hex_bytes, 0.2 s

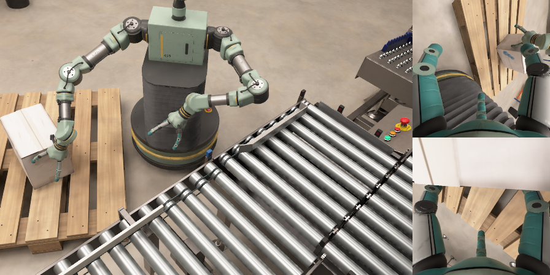R -640 1458 1112, -44 89 -12, 89 45 5, 142, tips 0 -82 147, 72 40 146, -71 41 146. L -95 1247 1169, -60 78 -16, -64 -60 -48, 142, tips 0 82 146, 71 -41 146, -72 -41 146. Camera 1788, 6 73 68, 100 -9 0

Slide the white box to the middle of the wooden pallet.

89C76683E7F682E8480008008087F08008008008008008007FC80380380080080000B800800800800800800800800800
